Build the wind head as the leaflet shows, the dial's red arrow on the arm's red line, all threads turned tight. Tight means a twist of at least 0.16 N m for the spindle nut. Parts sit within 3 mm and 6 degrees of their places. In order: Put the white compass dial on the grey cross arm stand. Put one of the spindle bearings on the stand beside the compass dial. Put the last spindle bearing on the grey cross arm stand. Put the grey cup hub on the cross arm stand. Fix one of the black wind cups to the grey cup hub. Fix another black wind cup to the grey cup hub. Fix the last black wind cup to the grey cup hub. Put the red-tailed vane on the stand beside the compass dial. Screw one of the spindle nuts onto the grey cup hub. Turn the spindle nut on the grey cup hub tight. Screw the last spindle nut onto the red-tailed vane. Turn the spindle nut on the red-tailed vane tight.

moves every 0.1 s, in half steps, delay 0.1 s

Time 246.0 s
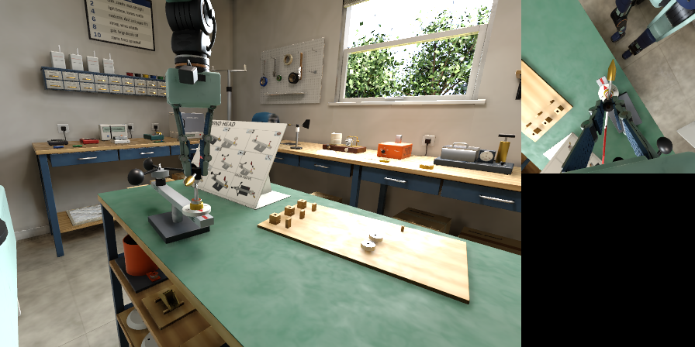C513 R465526379500600500409500458019e450402313

R498506499500488500500
R498510499
R500510498
R500510500
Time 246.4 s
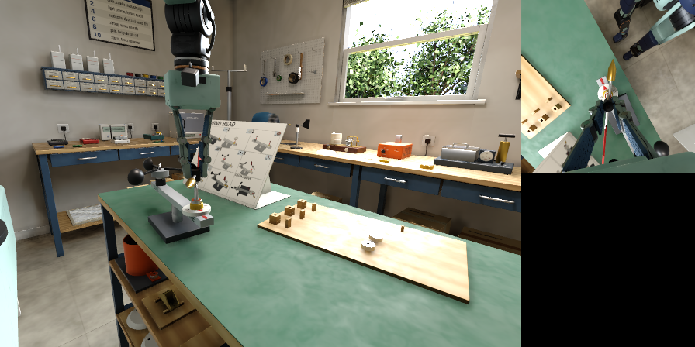C513 R464528379500600500412500452019e450402313

R500512500
R500512500
R500510500
R500510500
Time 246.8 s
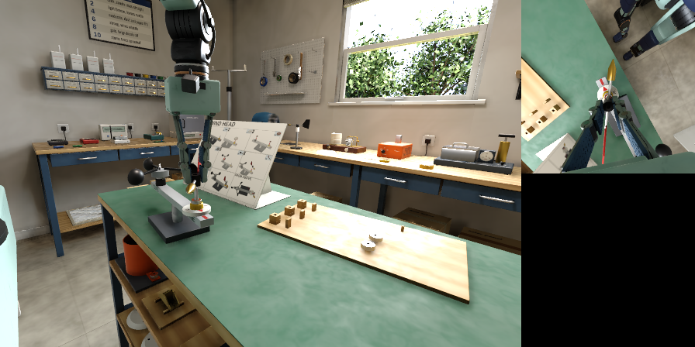C513 R465530379500600500412500453019e451403315

R500510500
R500510500
R500512500
R500512500
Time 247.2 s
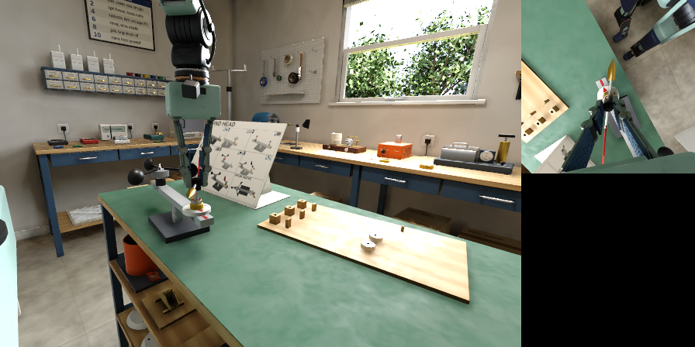C513 R465533379500600500412500453019e452403316

R500512500
R498510500
R498510500
R498512500
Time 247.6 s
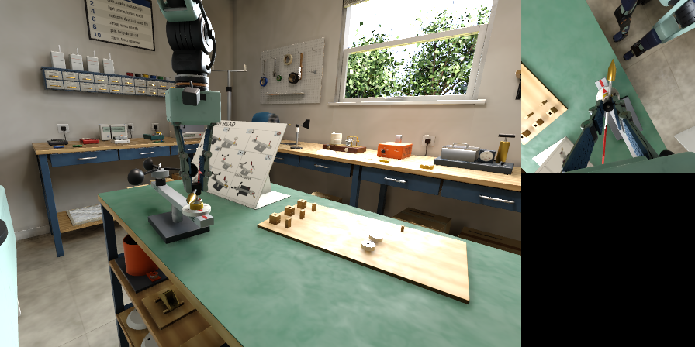C513 R465535379500600500412500453019e452404317

R500512500
R500510500
R500510500
R498512500
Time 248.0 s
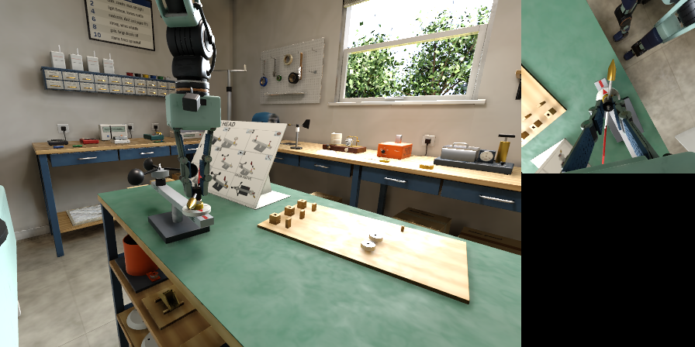C513 R465537379500600500412500453019e453405319

R500500500
hold
hold
hold
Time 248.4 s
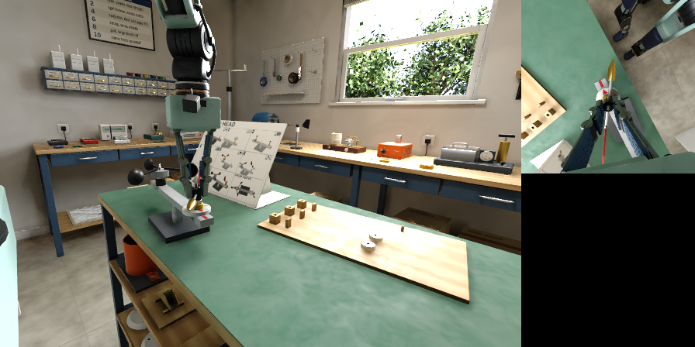C513 R465538379500600500412500453019e453405319

hold
hold
R500500500500500500516
hold
hold
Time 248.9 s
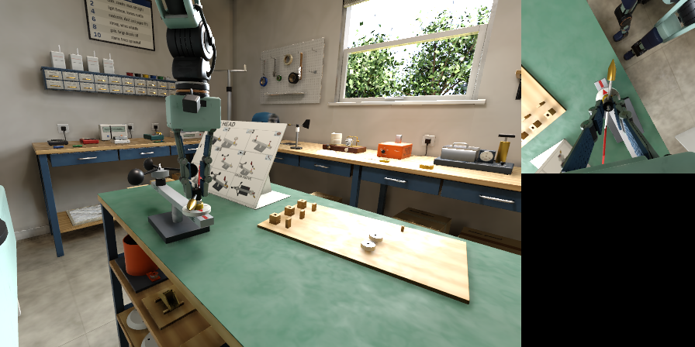C513 R465538379500600500412500453023e453405319

hold
R500498500
R500480500
R500458502500500500510
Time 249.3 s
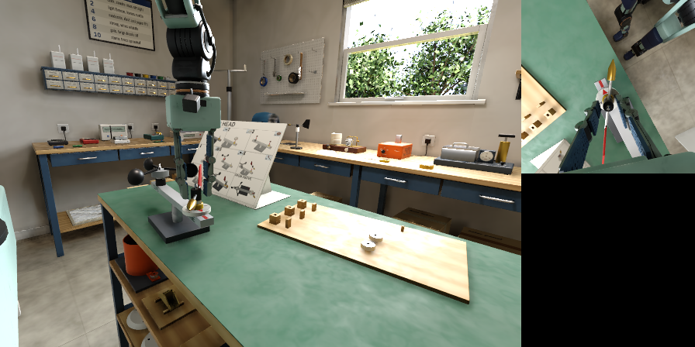C513 R465537379500600500412500453035e453405319

R510438500500498500500
R525430500500494500500
R558444501500480500500
R588472498500466500500
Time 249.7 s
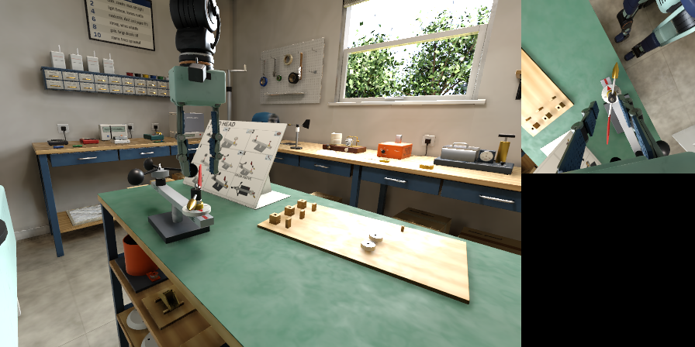C513 R470523379500600500415501447045e451401311

R607492500500456502500
R609500499500456500500
R609500499500454500500
R606500498500456500500
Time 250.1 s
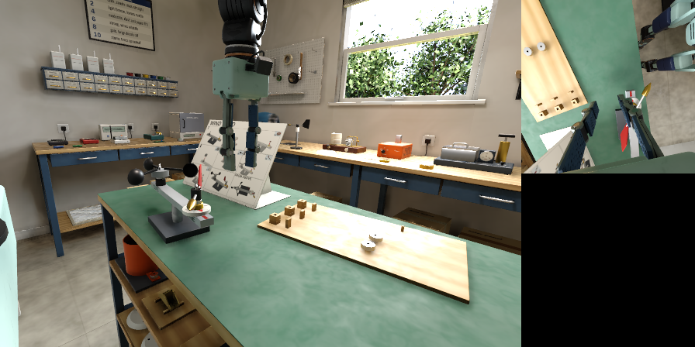C513 R494522378499600500437500422045e461404313

R608502497500456498500
R611502499500454498500
R605502500500456500500
R609502499502456500500
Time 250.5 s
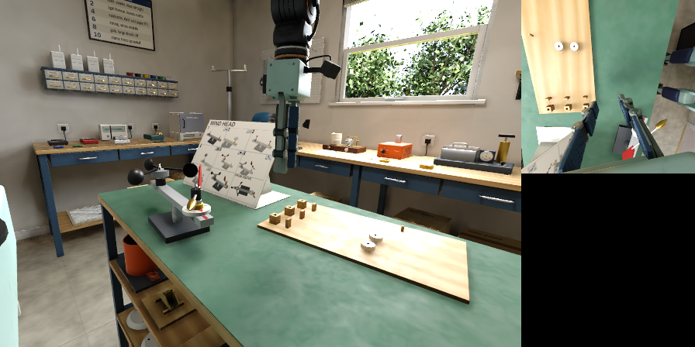C513 R514522378499600500463499407045e470408315

R609504499501456498500
R608510497501454498500
R602522499502454500500
R600538499502456500500
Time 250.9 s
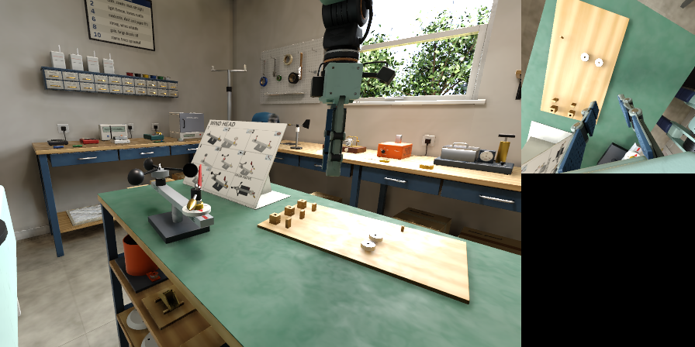C513 R537523378499600500495500400045e484417316

R588556500501468498500
R570572500500480498500
R553588500500488498500
R537596502501496498500
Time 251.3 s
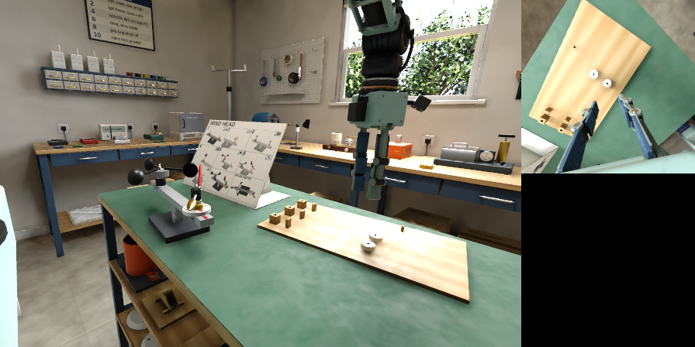C513 R557539377499600499518499402045e501435320

R519588502
R506574501
R500554500
R500534500
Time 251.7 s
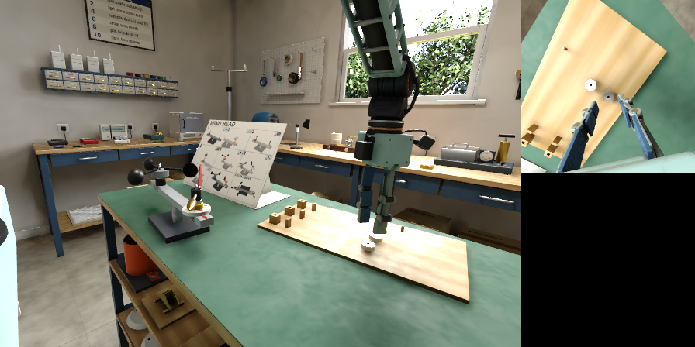C513 R559555377499600500518500402046e506443323

R500518500
R498510500
hold
hold
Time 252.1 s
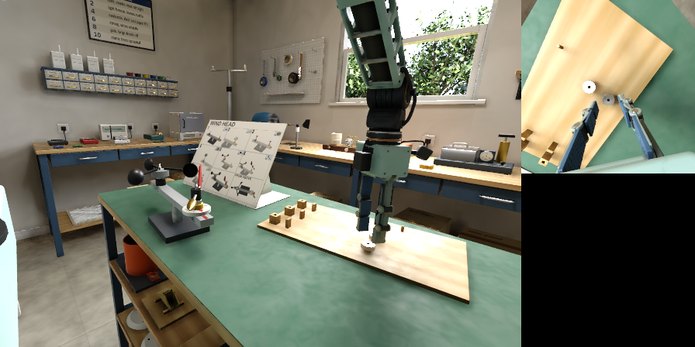C513 R559558377500600500518500402045e506444323

R500500500
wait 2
R500516500
R501530498
R501532498
